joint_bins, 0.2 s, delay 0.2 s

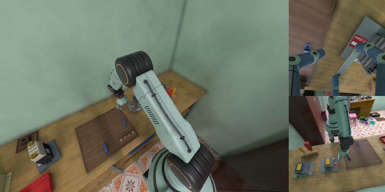R joints -5 44 93 -13 42 112, 531 6 93, -3 -15 -99, -12 -98 16, 79, tips 0 -35 145, 48 22 147, -49 23 147. Torso joints 316. Base. Camera 34 164 768, 55 -39 -73, -58 -82 0

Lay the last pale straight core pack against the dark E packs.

133 131 123 127 128 125 116 128 128 128 128 128 128 128 128 128 128 128 128 128
